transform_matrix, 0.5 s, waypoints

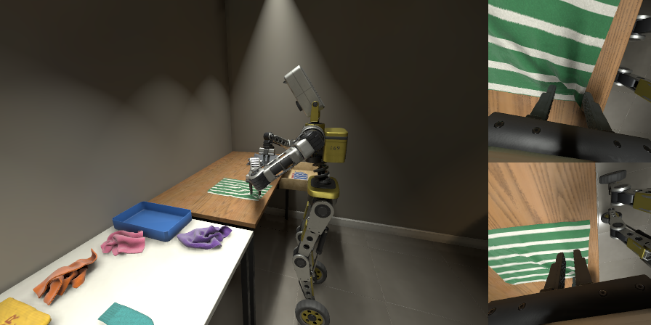R 361 -176 972, 5 26 -97, -100 2 -5, 15. L 371 67 860, -1 0 -100, -99 11 1, 46. Base. Camera 42 1211 1430, 32 -90 -29, -95 -32 -3
right matrix: -0.006 -0.999 0.052 0.361 -0.967 0.019 0.255 -0.176 -0.256 -0.049 -0.965 0.972; gripper: 0.015
left matrix: -0.106 -0.994 -0.005 0.371 -0.994 0.106 -0.001 0.067 0.002 0.005 -1.000 0.860; gripper: 0.046
base: 0.000 0.000 0.000

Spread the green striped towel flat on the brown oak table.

right matrix: -0.004 -0.998 0.060 0.361 -0.967 0.020 0.255 -0.176 -0.256 -0.057 -0.965 0.972
left matrix: -0.106 -0.994 -0.002 0.371 -0.994 0.106 -0.004 0.065 0.004 0.002 -1.000 0.837
